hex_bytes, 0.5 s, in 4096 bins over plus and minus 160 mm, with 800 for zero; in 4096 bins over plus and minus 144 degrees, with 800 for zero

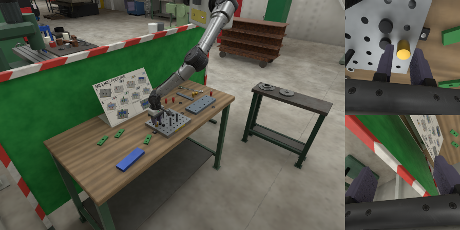R -278 187 1495, 0 100 0, 37 0 -93, 94. L -108 790 1080, 0 100 0, -68 0 -74, 30. Base. Camera 1739, 0 57 82, 100 1 0

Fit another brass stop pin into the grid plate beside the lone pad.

80080080080080080000077147156F800800800970800800800
